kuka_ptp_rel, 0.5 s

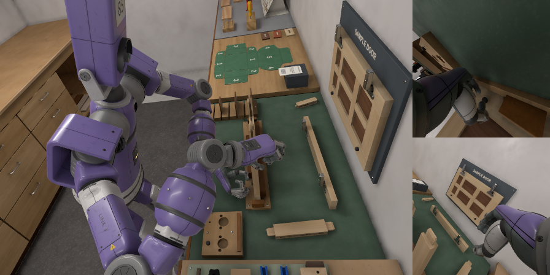R joints 79 60 -50 132 50 -61 44, 488 -118 326, 31 21 -93, 83 41 37, 38, tips 15 20 124, 24 73 126, 6 73 125, -10 40 66. L joints 65 37 -107 113 -38 -54 -17, 422 18 45, 99 0 -11, 7 83 55, 11, tips 17 -28 106, 17 -66 108, 6 -43 74, -10 -40 66. Torso joints 469. Base. Camera 464 -635 908, -18 72 -67, 98 7 -19

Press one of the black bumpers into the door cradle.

R: GRIP(37.4)
L: PTP_REL {A1 -0.92, A2 -0.36, A3 0.08, A4 -0.14, A5 -1.20, A6 -1.16, A7 -0.01}
L: GRIP(1.9)
L: SET_thumb({thumb_x 1.0, thumb_y -4.9, thumb_z 0.0})
L: SET_index({index_x 1.9, index_y 10.0, index_z 0.0})
